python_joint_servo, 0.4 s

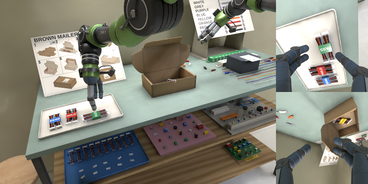R joints 3 -5 100 12 -40 -137, 574 -145 205, 38 58 -72, -83 55 1, 50, tips 0 -35 145, 12 34 147, -12 32 146. L joints 20 14 66 -27 -107 -42, 454 410 72, 4 3 -100, -93 36 -3, 60, tips 0 39 146, 12 -37 146, -12 -38 147. Torso joints 809. Base. Camera -229 453 443, 84 -27 -47, -34 -94 -8
right.servo_j([0.045, -0.088, 1.747, 0.205, -0.691, -2.399])
right.gripper.move(0.050)
right.move_thumb(0.000, -0.035, 0.145)
right.move_index(0.012, 0.034, 0.147)
right.move_middle(-0.012, 0.032, 0.146)
left.servo_j([0.351, 0.243, 1.148, -0.469, -1.875, -0.730])
left.gripper.move(0.060)
left.move_thumb(0.000, 0.039, 0.146)
left.move_index(0.012, -0.037, 0.146)
left.move_middle(-0.012, -0.038, 0.147)
torso.move(0.809)
base.move(0.000, 0.000, 0.000)

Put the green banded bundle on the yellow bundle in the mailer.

right.servo_j([0.045, -0.088, 1.748, 0.204, -0.691, -2.398])
right.move_thumb(0.000, -0.034, 0.145)
right.move_index(0.012, 0.033, 0.147)
right.move_middle(-0.012, 0.033, 0.146)
left.servo_j([0.380, 0.272, 1.036, -0.456, -1.838, -0.639])
left.move_index(0.012, -0.038, 0.146)
